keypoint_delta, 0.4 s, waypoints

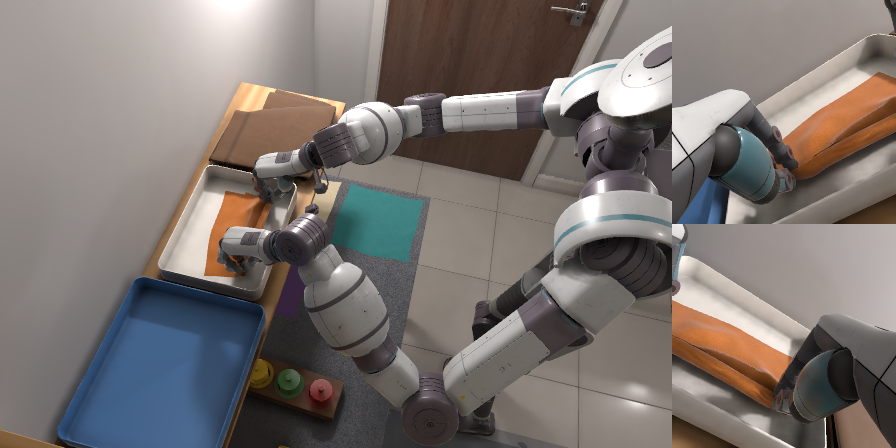R -121 1141 885, -18 98 0, -96 -18 23, 0, tips 21 50 153, 26 63 154, 4 61 155. L -171 1145 696, -17 98 7, 96 18 -23, 0, tips 20 -47 153, 32 -64 155, 5 -60 153. Base. Camera 1522, 3 82 58, 100 -4 0

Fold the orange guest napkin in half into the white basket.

R500500500t504532486i503482492m503489494 L494497501544507490470497508t501519500i498476499m501472502 B500500500
